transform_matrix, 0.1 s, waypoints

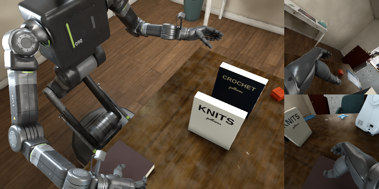R 514 -259 109, -20 68 -71, 98 13 -16, 73, tips 15 3 124, 21 91 125, 4 90 125, -13 91 121, -27 93 108. L 462 431 242, 97 0 -24, 0 -100 0, 91, tips 15 7 125, 21 -100 126, 4 -100 126, -13 -100 121, -28 -100 105. Camera 758 -452 887, -43 49 -76, 79 62 -5
right matrix: 0.019 0.979 -0.202 0.514 0.725 0.126 0.677 -0.259 0.689 -0.159 -0.707 0.109; gripper: 0.073; thumb: 0.015 0.003 0.124; index: 0.021 0.091 0.125; middle: 0.004 0.090 0.125; ring: -0.013 0.091 0.121; little: -0.027 0.093 0.108
left matrix: 0.244 0.002 0.970 0.462 0.001 -1.000 0.001 0.431 0.970 0.001 -0.244 0.242; gripper: 0.091; thumb: 0.015 0.007 0.125; index: 0.021 -0.100 0.126; middle: 0.004 -0.100 0.126; ring: -0.013 -0.100 0.121; little: -0.028 -0.100 0.105

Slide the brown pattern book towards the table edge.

right matrix: 0.039 0.978 -0.203 0.515 0.720 0.113 0.685 -0.264 0.693 -0.172 -0.700 0.105; thumb: 0.015 0.002 0.124; index: 0.022 0.090 0.125; ring: -0.013 0.092 0.121; little: -0.028 0.093 0.108
left matrix: 0.237 0.001 0.971 0.462 -0.003 -1.000 0.002 0.431 0.971 -0.004 -0.237 0.242; index: 0.021 -0.099 0.126
